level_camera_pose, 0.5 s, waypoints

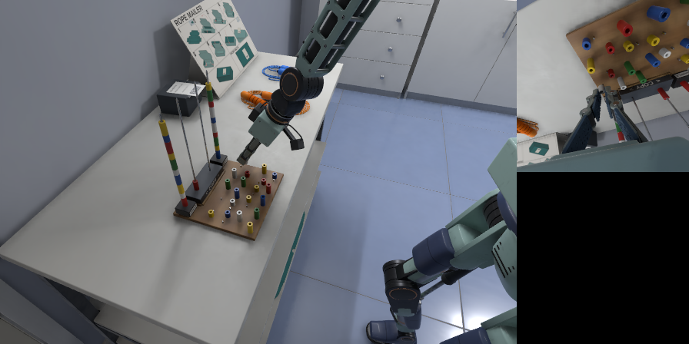R -42 543 620, -45 87 21, -44 -1 -90, 12. Camera 1379, -1 70 72, 100 1 0
R490636405455587521456499410012

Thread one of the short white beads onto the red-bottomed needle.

R485608398455587520458499409009
